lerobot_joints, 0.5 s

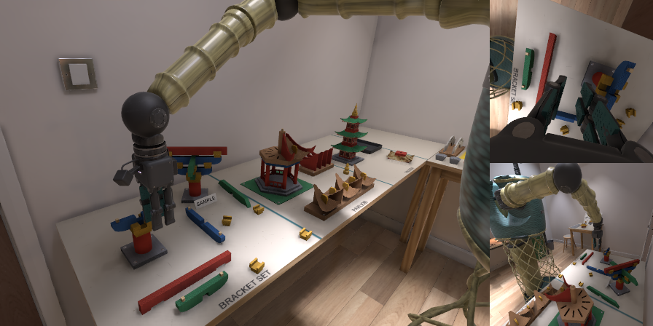R joints 97 26 55 102 90 58 8, 698 -44 156, 0 -1 -100, 91 -41 1, 29. Torso joints 815. Camera 329 357 502, 35 -86 -38, -92 -38 3
{"j1.pos": 97.3, "j2.pos": 25.8, "j3.pos": 55.2, "j4.pos": 101.8, "j5.pos": 90.1, "j6.pos": 58.4, "j7.pos": 8.4, "grip.pos": 26, "t1.pos": 815.2}

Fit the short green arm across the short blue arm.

{"j1.pos": 96.7, "j2.pos": 24.3, "j3.pos": 52.7, "j4.pos": 112.8, "j5.pos": 82.0, "j6.pos": 56.2, "j7.pos": 22.8, "grip.pos": 29, "t1.pos": 814.1}
